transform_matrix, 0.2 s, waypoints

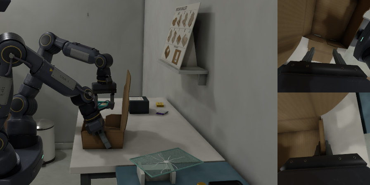R 482 -120 19, 45 1 -89, 2 -100 0, 10. L 459 138 101, 1 0 -100, -98 -21 -1, 63. Base. Camera 505 -1268 496, 8 97 -22, 100 -8 3
right matrix: 0.895 0.016 0.447 0.482 0.013 -1.000 0.008 -0.120 0.447 -0.002 -0.895 0.019; gripper: 0.010
left matrix: 0.215 -0.977 0.006 0.459 -0.977 -0.215 0.000 0.138 0.001 -0.006 -1.000 0.101; gripper: 0.063
base: 0.000 0.000 0.000

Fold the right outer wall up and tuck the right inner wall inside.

right matrix: 0.883 0.015 0.469 0.484 0.014 -1.000 0.005 -0.125 0.469 0.002 -0.883 0.003; gripper: 0.009
left matrix: 0.498 -0.867 0.005 0.457 -0.867 -0.498 0.002 0.169 0.001 -0.006 -1.000 0.107
